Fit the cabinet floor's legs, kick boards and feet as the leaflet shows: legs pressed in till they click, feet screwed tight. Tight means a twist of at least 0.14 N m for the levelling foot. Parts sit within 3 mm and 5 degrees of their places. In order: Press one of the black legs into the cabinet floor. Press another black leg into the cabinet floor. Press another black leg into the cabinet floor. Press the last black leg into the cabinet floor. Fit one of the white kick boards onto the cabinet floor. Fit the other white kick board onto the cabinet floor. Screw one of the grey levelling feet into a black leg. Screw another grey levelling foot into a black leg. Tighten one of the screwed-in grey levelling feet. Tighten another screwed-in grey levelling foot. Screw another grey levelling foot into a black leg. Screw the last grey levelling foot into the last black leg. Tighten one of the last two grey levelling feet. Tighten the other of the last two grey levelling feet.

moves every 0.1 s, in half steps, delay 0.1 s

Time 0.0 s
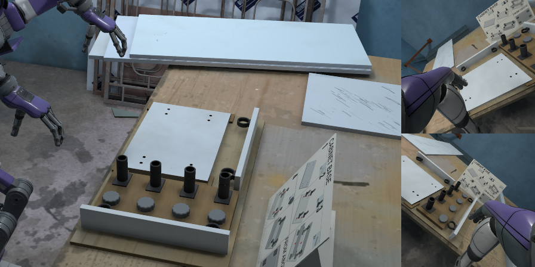C533 R404718580500600500599500490096t515488623i521606624m504606625r487607622e323713560 L430716698500600500401500510096t515512623i521394624m504394625r487393622e398688773

hold
B504499499
B513497497
B526494494
B539492490
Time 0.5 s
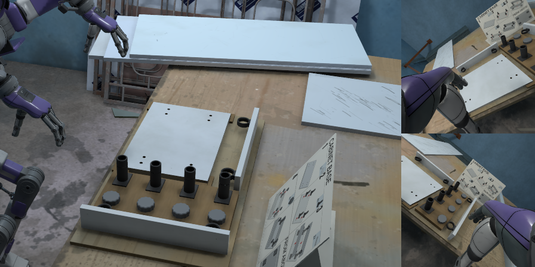C533 R406717579500600500599500489096t515488623i521606624m504606625r487607622e325713559 L432715696500600500401500511096t515512623i521394624m504394625r487393622e401688772

B548489488
B556487486
B560486485
B561486485
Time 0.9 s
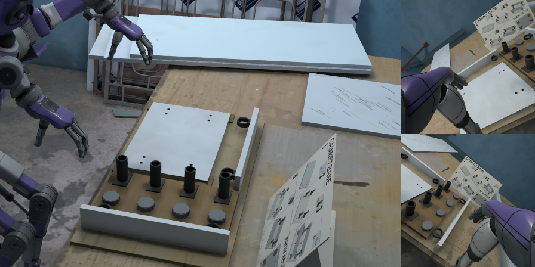C533 R424718568500600500599500485096t515488623i521606624m504606625r487607622e340713552 L454716684500600500401500515096t515512623i521394624m504394625r487393622e423688763

B559487485
B553488487
B545490489
B536492491
